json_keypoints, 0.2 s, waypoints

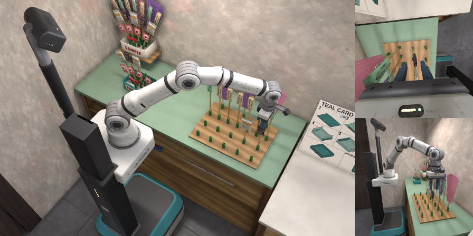R 434 -570 259, 0 0 -100, -100 1 0, 35. Base. Camera -595 -819 1566, 50 37 -78, 54 -84 -5
{"arm": {"points": [433.8, -570.7, 378.7, 461.7, -570.5, 258.7, 406.5, -570.0, 258.6]}, "base": [0.0, 0.0, 0.000]}

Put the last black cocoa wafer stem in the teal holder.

{"arm": {"points": [434.0, -570.3, 376.6, 461.9, -570.3, 256.7, 406.6, -569.8, 256.6]}, "base": [0.1, 0.0, 0.000]}
